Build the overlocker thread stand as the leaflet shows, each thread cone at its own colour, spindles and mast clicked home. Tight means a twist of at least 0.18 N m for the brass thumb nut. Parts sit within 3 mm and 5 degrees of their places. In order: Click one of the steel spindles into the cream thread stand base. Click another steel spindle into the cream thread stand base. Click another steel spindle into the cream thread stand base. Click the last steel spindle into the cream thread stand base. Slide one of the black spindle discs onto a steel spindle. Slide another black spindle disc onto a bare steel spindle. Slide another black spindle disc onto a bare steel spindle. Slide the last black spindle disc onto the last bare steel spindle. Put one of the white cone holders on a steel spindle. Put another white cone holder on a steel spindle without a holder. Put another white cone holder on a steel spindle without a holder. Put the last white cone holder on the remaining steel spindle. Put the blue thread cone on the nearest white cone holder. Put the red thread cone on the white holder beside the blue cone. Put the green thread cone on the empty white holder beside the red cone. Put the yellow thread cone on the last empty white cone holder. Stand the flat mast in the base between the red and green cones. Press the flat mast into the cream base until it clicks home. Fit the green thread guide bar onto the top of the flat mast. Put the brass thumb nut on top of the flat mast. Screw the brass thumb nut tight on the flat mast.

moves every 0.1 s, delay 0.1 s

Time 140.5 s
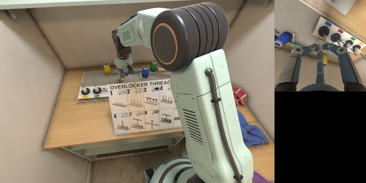C554 R478634379492599513400493493016t500485646i514508646m486508646e520533303

R493500496
R498500499i488493493m510496495
hold
hold
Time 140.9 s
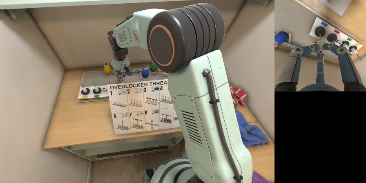C554 R477634377492599512401493492016t500485646i514508646m486508646e520533303

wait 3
R500503501
R499506502501500501500
R499508502
R500508501
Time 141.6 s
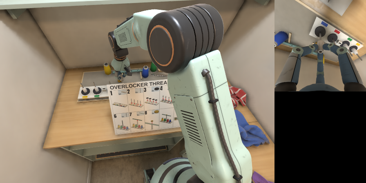C554 R476636378491599513401492492016t500485646i514508646m486508646e519534303

R500508500
R500508500
R500511500
R500514500
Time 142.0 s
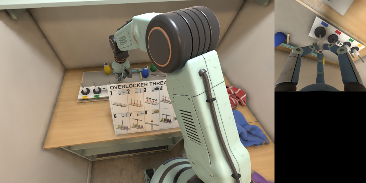C554 R476639378491599513401492492016t500485646i514508646m486508646e519536305

R500520500
R500525500
R500526501t499508496i488494493m509495496
R500527500
